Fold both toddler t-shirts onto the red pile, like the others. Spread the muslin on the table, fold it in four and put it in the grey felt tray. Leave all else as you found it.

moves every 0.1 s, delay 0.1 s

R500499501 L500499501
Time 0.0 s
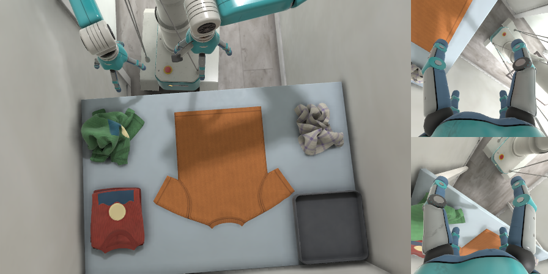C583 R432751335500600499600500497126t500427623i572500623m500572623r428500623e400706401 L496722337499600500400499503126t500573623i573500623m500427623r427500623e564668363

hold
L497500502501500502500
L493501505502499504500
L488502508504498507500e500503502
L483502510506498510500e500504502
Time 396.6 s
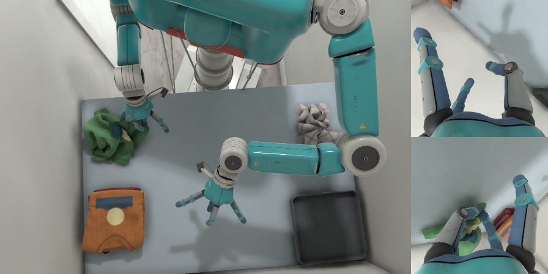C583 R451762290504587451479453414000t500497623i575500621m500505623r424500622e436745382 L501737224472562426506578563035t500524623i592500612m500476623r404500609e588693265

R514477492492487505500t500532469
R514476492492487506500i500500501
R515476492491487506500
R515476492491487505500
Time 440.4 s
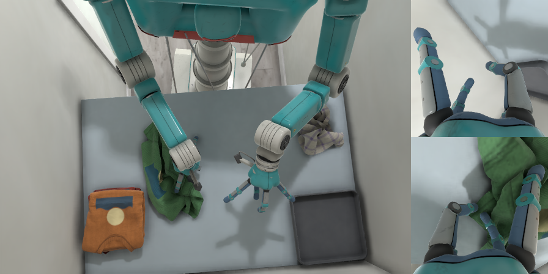C583 R483781260497600492406499533000t500492619i591500613m500505617r406500610e448731328 L536737233492562422490578562035t500524623i592500612m500476623r404500609e587733321

Ri496500503m500469469
R498500501i496500503r505500504
R497501501i494500504r505500503
R496501502i495500503r504500503
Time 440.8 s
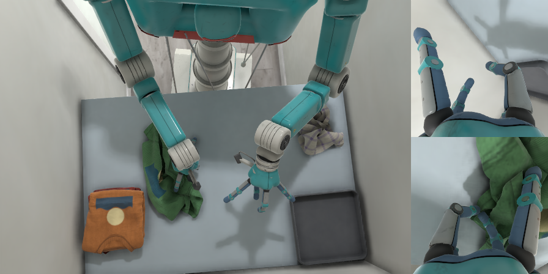C583 R482781261497600492406500533000t500493619i589500615m500505618r411500615e447731328 L536737233492562422490578562035t500524623i592500612m500476623r404500609e587733321

R496502502i497500502
R496502502i496500503r505500503
Ri495500503r503500502
Ri496500503r503500502
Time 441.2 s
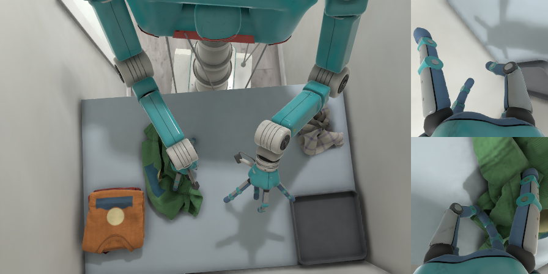C583 R481781261497600492406500533000t500492619i586500617m500505618r413500616e447732328 L536737233492562422490578562035t500524623i592500612m500476623r404500609e587733321

R498502501500500500500i498500501r505500503
Ri498500501r505500503
Ri499500501
Rr506500504
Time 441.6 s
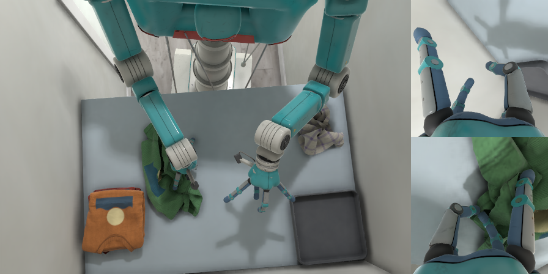C583 R481781261497600492406500533000t500492619i585500617m500505618r413500616e446732329 L536737233492562422490578562035t500524623i592500612m500476623r404500609e587733321

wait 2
R500498501r505500503
R500496501499500500500r504500502
R502492501498500500500r503500502
R504487502497500499500r504500502
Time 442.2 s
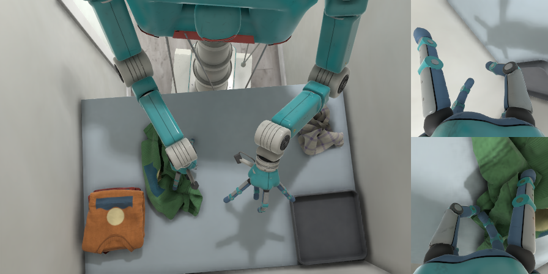C583 R481780261497600491406500534000t500492619i585500618m500505618r417500618e446732329 L536737233492562422490578562035t500524623i592500612m500476623r404500609e587733321

R505482502497500499500r504500502
R505480502496500499500r503500501
R506480501495497499500r503500501
R506481501494494500500r503500502
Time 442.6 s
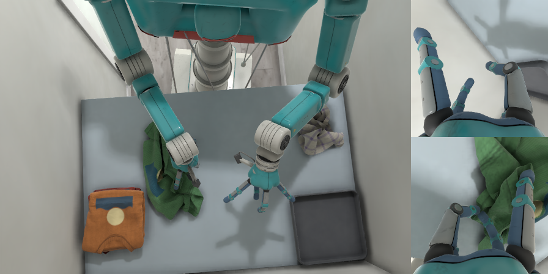C583 R484772262499599485405504532000t500492619i584500618m500505618r421500620e446733331 L536737233492562422490578562035t500524623i592500612m500476623r404500609e587733321

R506481500494493500500r504500502
R506480500493492500500
R506480500493492500500r501500500
R506481500494492500500r501500500
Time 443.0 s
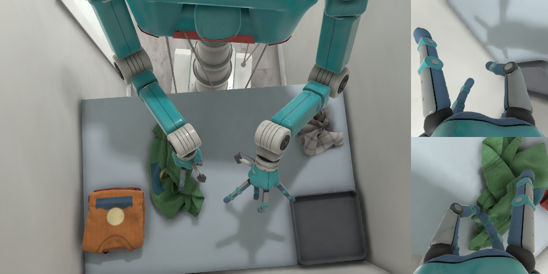C583 R486764261501597475402507520000t500492619i584500618m500505617r424500622e445734332 L536737233492562422490578562035t500524623i592500612m500476623r404500609e587733321

R506483499494493500500e494499497
R506484499494493499500
R504488499496495499500
R503492500498497500500
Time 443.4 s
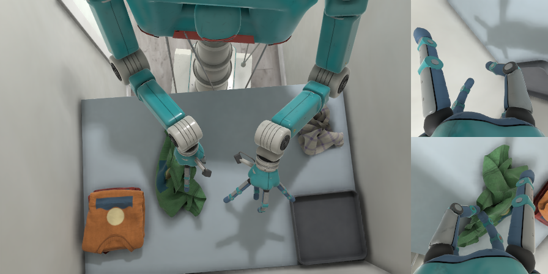C583 R488758261505594468401509510000t500492619i584500618m500504617r425500622e443734331 L536737233492562422490578562035t500524623i592500612m500476623r404500609e587733321

R501495500
R500497500499499500500
hold
R500499501
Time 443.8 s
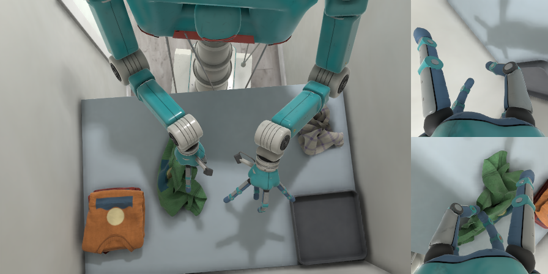C583 R489757260505594466401509508000t500492619i584500618m500504617r425500622e443733331 L536737233492562422490578562035t500524623i592500612m500476623r404500609e587733321

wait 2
R500499501
R500498501
R500495500498499501500
R500490498497497501500
R500483497495494502500
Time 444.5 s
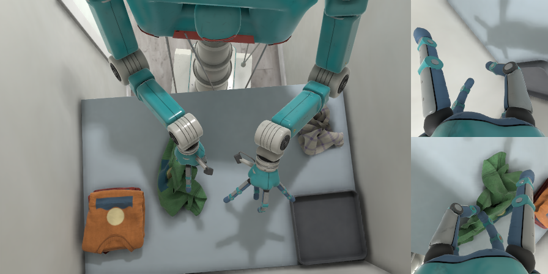C583 R489755260505593464400508506000t500492619i584500618m500504617r425500622e443733330 L536737233492562422490578562035t500524623i592500612m500476623r404500609e587733321

R501478496492491504500
R501474494490490505500
R500472493490489504500
R500471493490489504500
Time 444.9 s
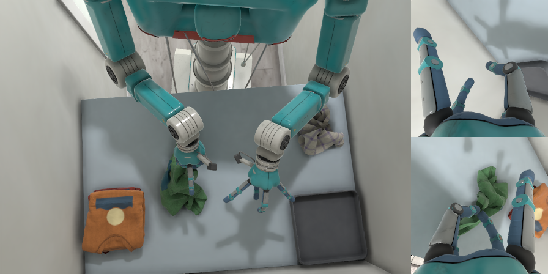C583 R489745257506588453400502491000t500492620i584500618m500504617r425500622e440732327 L536737233492562422490578562035t500524623i592500612m500476623r404500609e587733321

R501471493490489505500e488492487
R500472493490489505500
R500472492490488505500
R500472492490488505500
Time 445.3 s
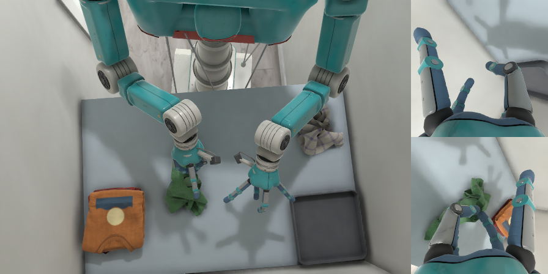C583 R489733253508581441404492475000t500492620i584500618m500504617r425500622e435728322 L536737233492562422490578562035t500524623i592500612m500476623r404500609e587733321

R500471492490489505500
R500472492490490506500t500525479
R500473492490491508500
R500473492490491509500e491485484
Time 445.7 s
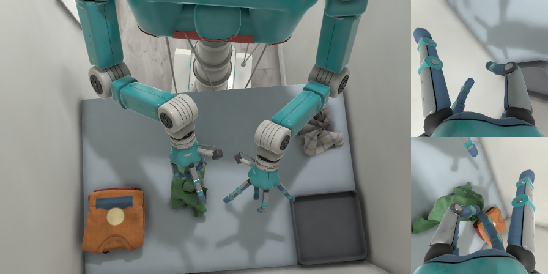C583 R489723250511573433409480464000t500492620i584500618m500504617r425500622e432725318 L536737233492562422490578562035t500524623i592500612m500476623r404500609e587733321

R500473491491491510500e491483483
R500474491491491510500e492483484
R500474491491491509500
R500474490491491509500
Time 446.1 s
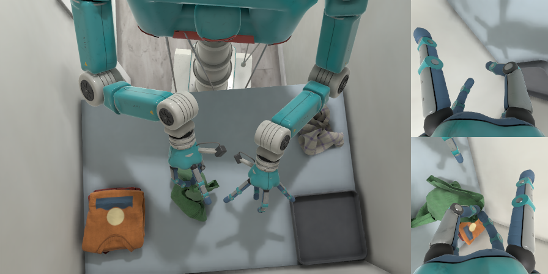C583 R489710245511564424420460455000t500492620i584500618m500504617r425500622e428717310 L536737233492562422490578562035t500524623i592500612m500476623r404500609e587733321

R500473490491491510500
R500473491491491510500
R500473491491491510500
R500473490491491510500
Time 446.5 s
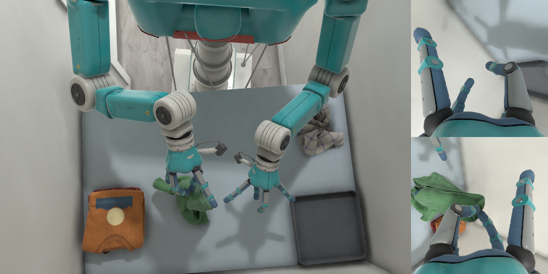C583 R489700241512556418432445452000t500492620i584500618m500504617r425500622e426711306 L536737233492562422490578562035t500524623i592500612m500476623r404500609e587733321

R500473490491492510500e490480489
R500472491491493510500e491479489
R500471491491493510500e493479489
R500470491491493511500
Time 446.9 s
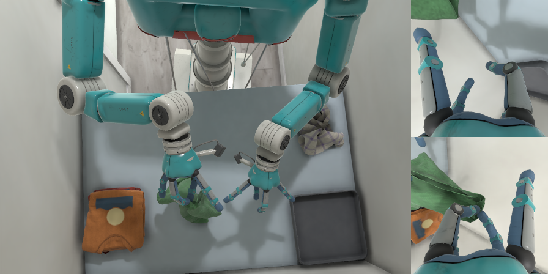C583 R489687236515545412449427454000t500492620i584500618m500504617r425500622e421700299 L536737233492562422490578562035t500524623i592500612m500476623r404500609e587733321

R500470491491494512500
R500470492491495512500
R500469492491495512500
R500468492491495512500
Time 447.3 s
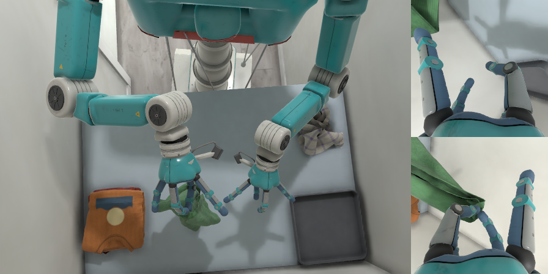C583 R489674232515536408467414461000t500492620i584500618m500504617r425500622e420691295 L536737233492562422490578562035t500524623i592500612m500476623r404500609e587733321

R500469491491495512500e494474493
R500471492492495511500
R500473494493496510500
R500479496494497508500
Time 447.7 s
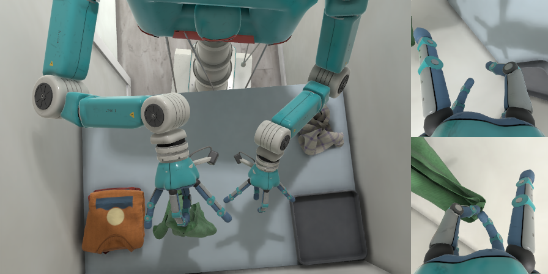C583 R490662228516527405485406471000t500492620i584500618m500504617r425500622e418681293 L536737233492562422490578562035t500524623i592500612m500476623r404500609e587733321

R500486497496498505500
R500492499498499502500
hold
hold
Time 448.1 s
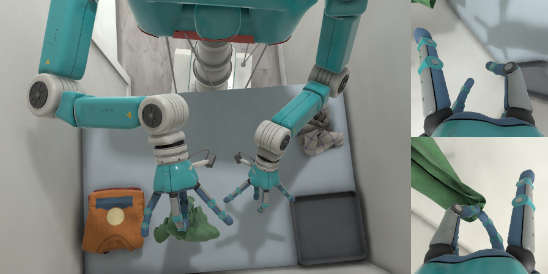C583 R490658227517524404490404474000t500492620i584500618m500504617r425500622e417678292 L536737233492562422490578562035t500524623i592500612m500476623r404500609e587733321

hold
hold
hold
hold
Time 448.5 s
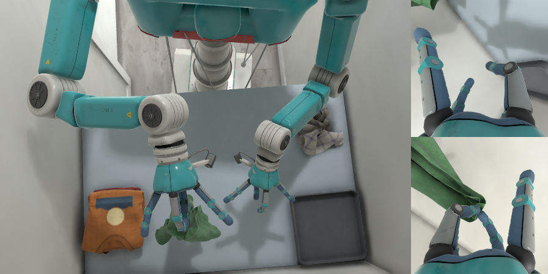C583 R490658227517524404490404474000t500492620i584500618m500504617r425500622e417678292 L536737233492562422490578562035t500524623i592500612m500476623r404500609e587733321

hold
hold
hold
hold
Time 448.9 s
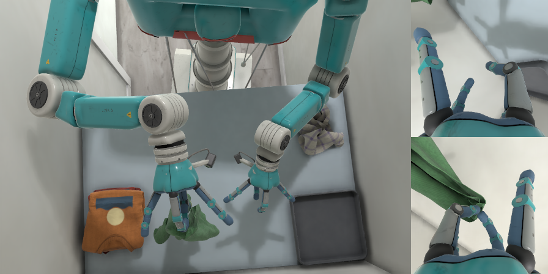C583 R490658227517524404490404474000t500492620i584500618m500504617r425500622e417678292 L536737233492562422490578562035t500524623i592500612m500476623r404500609e587733321

hold
hold
hold
hold
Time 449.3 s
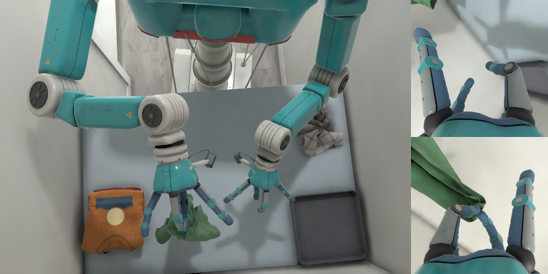C583 R490659227517524404490404474000t500492620i584500618m500504617r425500622e417678292 L536737233492562422490578562035t500524623i592500612m500476623r404500609e587733321

hold
hold
hold
hold
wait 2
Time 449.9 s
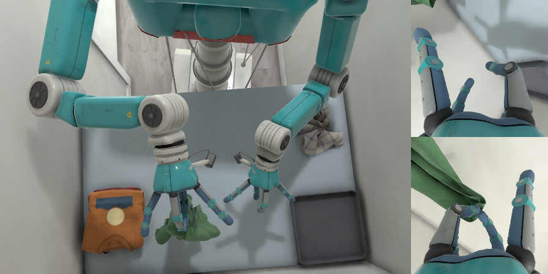C583 R490658227517524404490404474000t500492620i584500618m500504617r425500622e417678292 L536737233492562422490578562035t500524623i592500612m500476623r404500609e587733321

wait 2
L498496503499500500500t500506500m500494500
R501498502 L496493506498499500500t500508500m500492500
R503498502 L494489510497498499500
R505498503 L492485513495497498500
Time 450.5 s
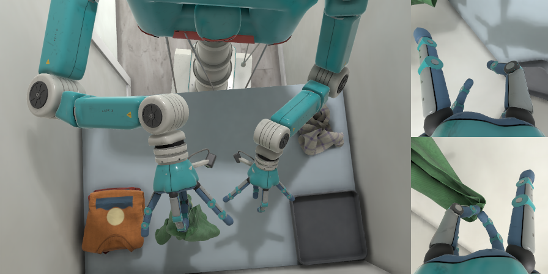C583 R490659227517524404490404474000t500492620i584500618m500504617r425500622e417678292 L535736233492560421489579561043t500528623i592500612m500472623r404500609e586734322

R505499503 L490482515494497498500
R505499503 L489481517494497499500
R505498503 L488481517494497499500
R505498504 L488481517494496498500
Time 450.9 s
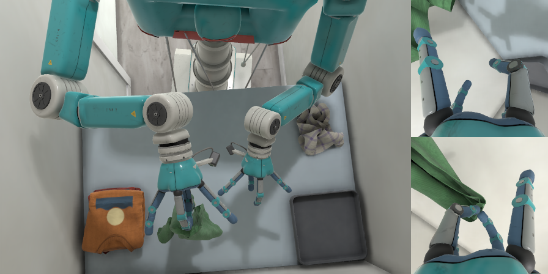C583 R492659228517524404490404474000t500492620i584500618m500504617r425500622e420678292 L530728240498553415488584553050t500532623i592500612m500468623r404500609e581735324

R505498504 L488480517494496498500
R505498503 L489480517493497498500
R505499503 L490482515494497499500
R504499503 L491485513495497499500
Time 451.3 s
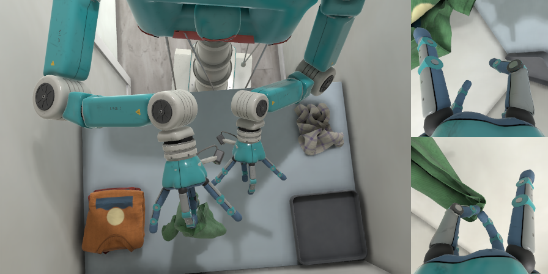C583 R494658229517524404490404474000t500492620i584500618m500504617r425500622e421678291 L526720247504545411488589545050t500532623i592500612m500468623r404500609e576736325

R503498502 L492488511496498499500e494499497
R502498502 L495491508497499499500
hold
hold
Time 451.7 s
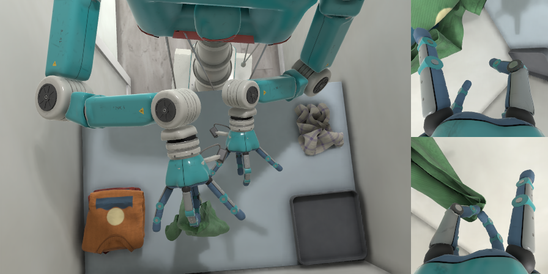C583 R495658229517524404490404474000t500492620i584500618m500504617r425500622e422678291 L523716251506541409488591540050t500532623i592500612m500468623r404500609e574736324

L500498501
hold
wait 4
Le503497495
Le513490483
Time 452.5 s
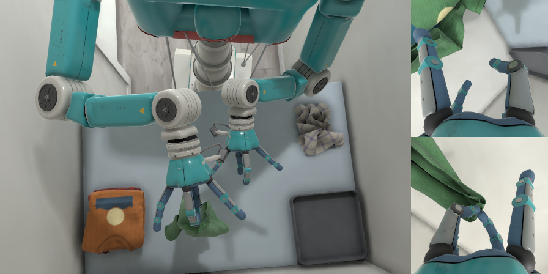C583 R495658229517524404490404474000t500492620i584500618m500504617r425500622e422678291 L523716251506541409488591540050t500532623i592500612m500468623r404500609e574735323

Le521483472
Le522478468
Le520476469
L500499501e517474471
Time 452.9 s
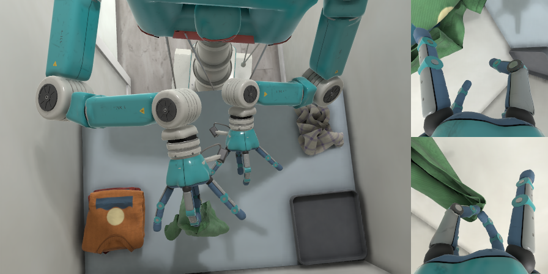C583 R495659229517524404490404474000t500492620i584500618m500504617r425500622e422678291 L523716251506540409488591539050t500532623i592500612m500468623r404500609e583726310

Le511480480
L501499500
hold
hold
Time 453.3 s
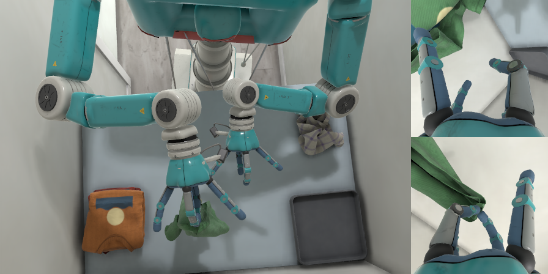C583 R495658229517524404490404474000t500492620i584500618m500504617r425500622e422678291 L523716251506540409488591540050t500532623i592500612m500468623r404500609e586721305

R501499501 L499498501500498502500
R502499501 L498497501499497505500
R503498502 L497496501498496508500
R504498502 L496496501497495510500
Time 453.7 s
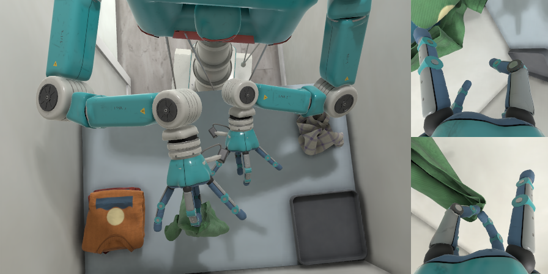C583 R496659229517524404490404474000t500492620i584500618m500504617r425500622e423678291 L523715251507540409483591539050t500532623i592500612m500468623r404500609e585723306

R505498502 L495495501497494513500e491505504
R505499502 L494495501497493514500
R505499502 L494495501496492514500
R505498502 L494495502496493515500
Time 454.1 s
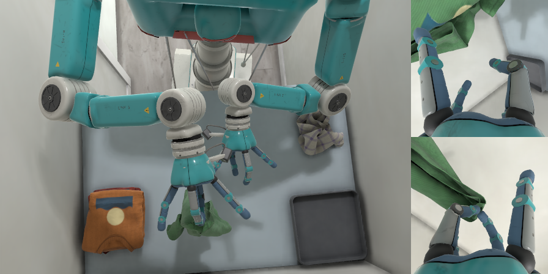C583 R498659230517524404490404474000t500492620i584500618m500504617r425500622e424678291 L521714251508538408465588533050t500532623i592500612m500468623r404500609e581724308

R506498503 L494495502496493515500
R506498503 L495495501496493515500
R505498502 L495495501497493515500
R505498502 L494494501497493514500e488503504
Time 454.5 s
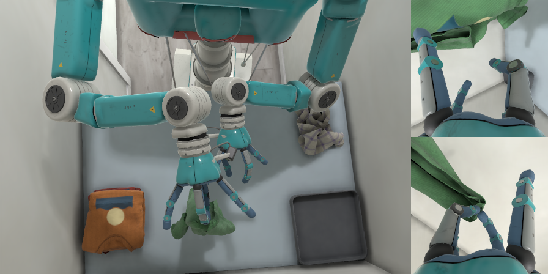C583 R500659230517524404490404474000t500492620i584500618m500504617r425500622e427678290 L518712251511535407440577522050t500532623i592500612m500468623r404500609e574728312

R505498502 L494495501496492514500e488502504
R506499502 L494495501496492515500
R506499502 L494495501497493515500
R505498503 L495495501497493514500
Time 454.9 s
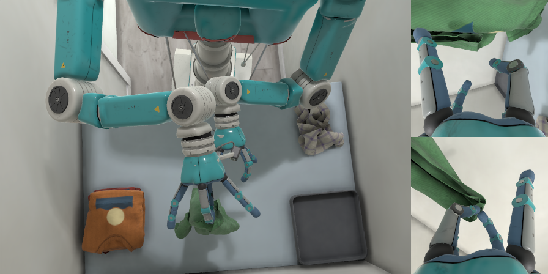C583 R503659231517524404490404474000t500492620i584500618m500504617r425500622e429677290 L516711251514533407423563510050t500532623i592500612m500468623r404500609e569729314

R505498502 L494495501496493514500
R505499502500499501500 L494494501496493515500
R505499502 L495495501496493515500
R506498503 L494495501497493514500e488500504
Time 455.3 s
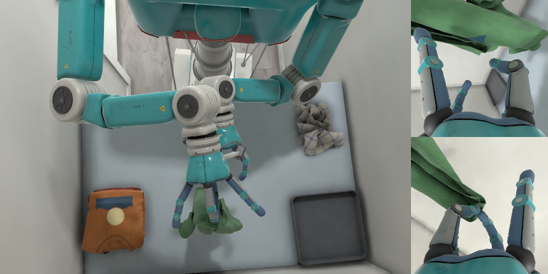C583 R505659231517524405491404474000t500492620i584500618m500504617r425500622e431677290 L513709251517531407410544499050t500532623i592500612m500468623r404500609e563731318

R506498503 L494494501497493514500e487499503
R505498502 L494494501496492515500e486500504
R505499502e503496499 L494495501496492515500e487500505
R505499502 L494495501497493514500e491497499
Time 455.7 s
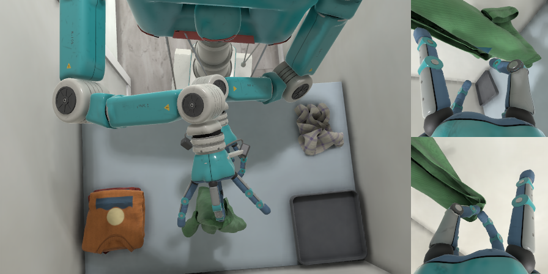C583 R507658232518524405491404474000t500492620i584500618m500504617r425500622e432677290 L511707251520531407404526488050t500532623i592500612m500468623r404500609e558730319

R504498502 L495495501497494513500e496494493
R504498502 L496496501497494512500e498493491
R504498502 L497496500498495509500e497495495
L498497501499497506500
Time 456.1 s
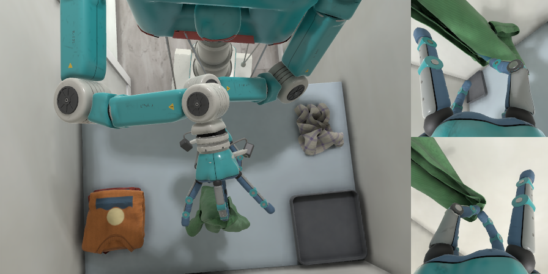C583 R509658232517525405491404474000t500492620i584500618m500504617r425500622e434675290 L509706251524531408403504476050t500532623i592500612m500468623r404500609e555728316

L499497501499499503500
hold
R501499501
L500499501
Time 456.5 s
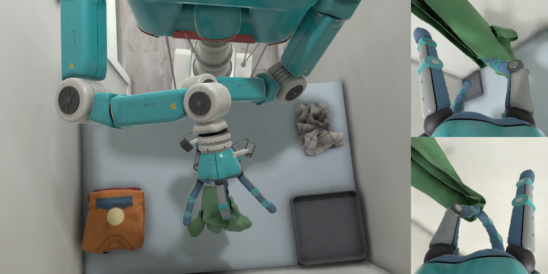C583 R509658232517524405491404474000t500492620i584500618m500504617r425500622e434675290 L508705251524531408403500475050t500532623i592500612m500468623r404500609e554728317

hold
hold
hold
R500498501
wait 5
L501499500500501501500t500497500m500503500
L503500499500503501500t500488500m500512500e503505506
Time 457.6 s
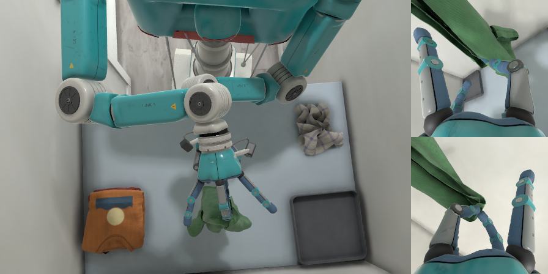C583 R509658232518524405491404474000t500492620i584500618m500504617r425500622e434675290 L508706251524531408403500475050t500532623i592500612m500468623r404500609e554728317

L505501497500505501500t500488500e505509510
R500498502 L506502496500506502500t500496499m500505499e509509510
L507503495499507503500t500485493i502500498m500522490r502500501
L508503494499508503500t500496499i504500496m500506498r500500499
